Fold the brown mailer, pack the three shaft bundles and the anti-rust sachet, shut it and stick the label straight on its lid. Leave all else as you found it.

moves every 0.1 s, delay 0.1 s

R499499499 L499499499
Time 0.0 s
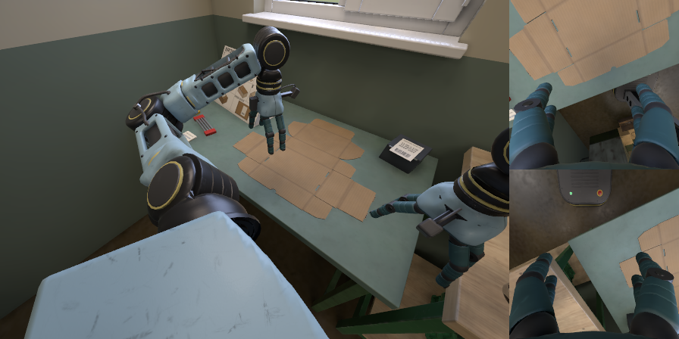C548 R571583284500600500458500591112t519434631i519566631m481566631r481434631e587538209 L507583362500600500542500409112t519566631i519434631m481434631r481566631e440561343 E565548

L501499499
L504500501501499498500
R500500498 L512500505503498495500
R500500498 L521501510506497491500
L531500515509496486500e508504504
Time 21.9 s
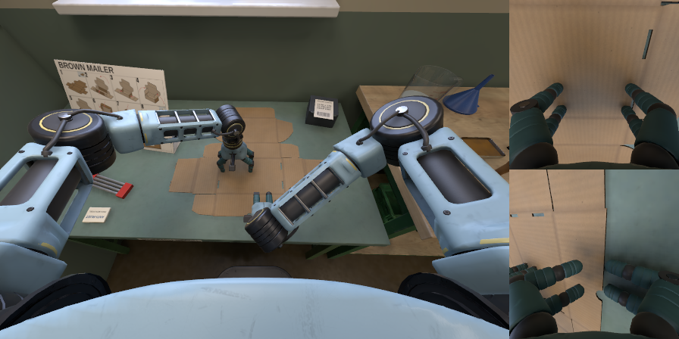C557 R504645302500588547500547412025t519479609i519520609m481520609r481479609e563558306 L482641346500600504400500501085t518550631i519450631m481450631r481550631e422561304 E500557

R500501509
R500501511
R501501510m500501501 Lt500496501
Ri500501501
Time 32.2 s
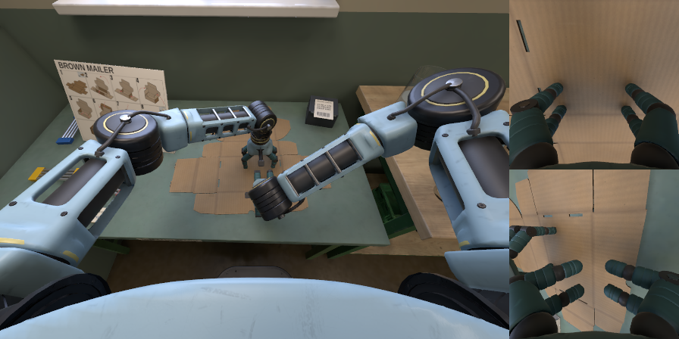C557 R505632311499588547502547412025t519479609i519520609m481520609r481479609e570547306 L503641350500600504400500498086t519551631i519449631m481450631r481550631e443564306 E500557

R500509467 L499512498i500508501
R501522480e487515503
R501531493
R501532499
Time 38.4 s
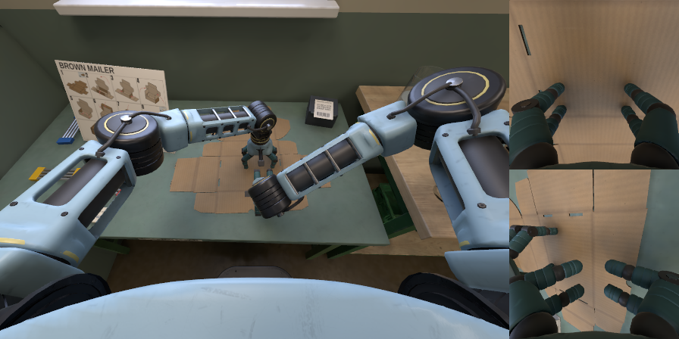C557 R505632315499588547502547412025t519479609i519520609m481520609r481479609e570546306 L503641351500600504400500498082t519549631i519451631m481450631r481550631e443564306 E500557

hold
hold
R500501501 Li500502501
hold
Lt500498501
Li500501501
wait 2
R501498481 Li500500501
R501499465e492502502
R501509465
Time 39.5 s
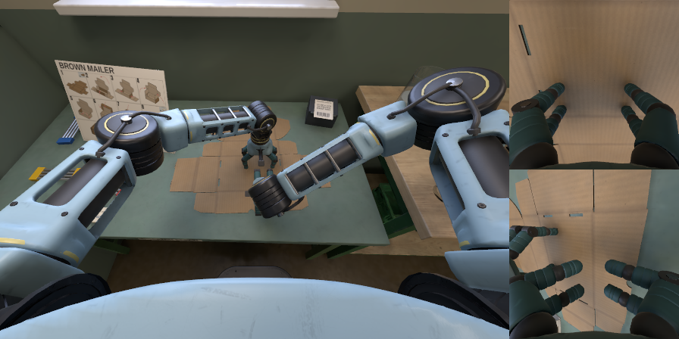C557 R505632313499588547502547412025t519479609i519520609m481520609r481479609e569547306 L503641351500600504400500498082t519549631i519451631m481450631r481550631e443564306 E500557

R501522479 Lt500499501i500499501
R501531493
R500532499
R500527501
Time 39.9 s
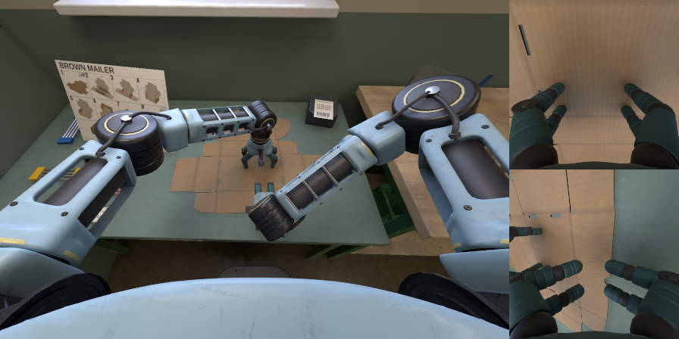C557 R506639306499588547502547412025t519479609i519520609m481520609r481479609e566552307 L503641351500600504400500498082t519549631i519451631m481450631r481550631e444564306 E500557

R500521501 Li500498500
hold
R500506501
R500502504 Lt500500501
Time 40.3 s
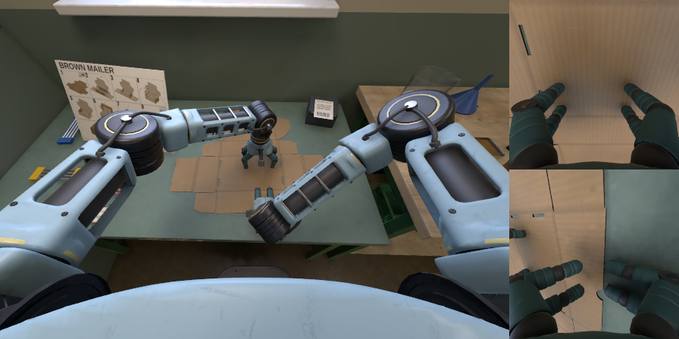C557 R505645306499588547502547412024t519479609i519520609m481520608r481479609e565556307 L503641351500600504400500498082t519549631i519451631m481450631r481550631e444564306 E500557

R500502507
R500501511i500501501m500501501 Li500497500
R500501512e499496500 Lt500501500i500497501
Rm500501502
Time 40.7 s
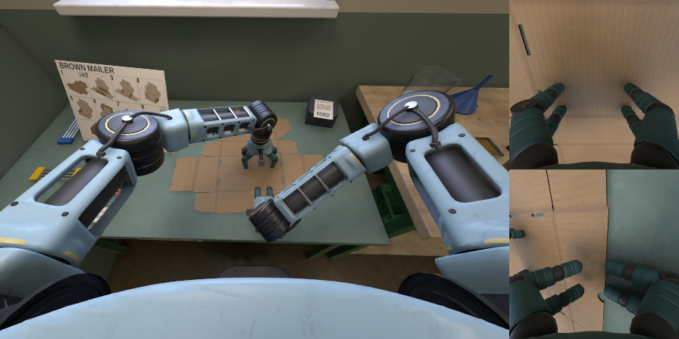C557 R505645308499588547502547412024t519479609i519520608m481520608r481479609e565555307 L502641351499600504400499498082t518549632i519451631m481450631r481550631e444564306 E500557

Ri500501502 Li500496501
Lt501501500
hold
Ri500499501 Lt501502500
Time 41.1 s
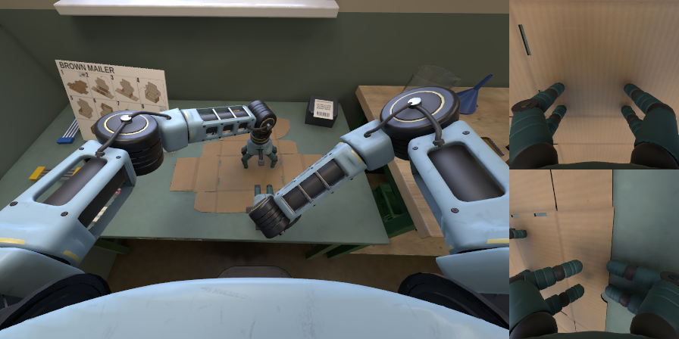C557 R505644309499588547503547412027t519479609i519522609m481522609r481479609e565554307 L502641351500600504400500497082t518549631i519451631m481450631r481550631e443564307 E500557

hold
R500502507i500498501m500498501 Li500495500
R500501509
R500499510
R500498510i500497501m500497501 Li500494499
R500498510
